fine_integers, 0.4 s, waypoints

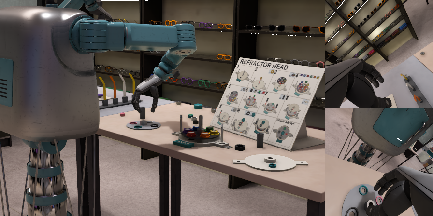R 410 -83 931, -1 0 -100, -82 57 1, 36, tips 15 22 125, 24 73 125, 7 72 125. L 550 347 1196, 0 0 -100, -98 -18 0, 36, tips 15 -21 125, 24 -72 125, 6 -73 125. Base. Camera -882 -1486 1340, 69 70 -21, 71 -70 0
41021,-8334,93142,14584,-27736,-82,3568,1489,2179,12484,2411,7253,12512,669,7239,12535,54998,34692,119573,24095,-20142,-38,3630,1520,-2118,12455,2419,-7245,12514,608,-7251,12532,0,0,0

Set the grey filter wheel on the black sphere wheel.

41223,-6474,92423,15568,-27224,-108,3497,1502,2152,12486,2408,7260,12509,666,7247,12531,54969,34626,119482,24097,-20141,121,3648,1492,-2103,12454,2419,-7284,12611,605,-7174,12526,-12,1,3
